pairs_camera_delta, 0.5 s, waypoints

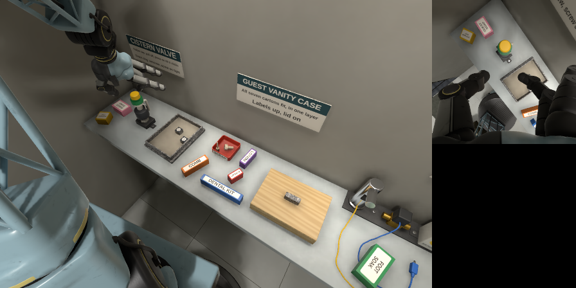R -318 -196 794, -6 30 95, 96 -23 13, 60, tips 0 -43 176, 30 123 158, 0 40 178, -30 124 157. Camera 745, -5 -62 -78

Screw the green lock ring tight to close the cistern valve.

done
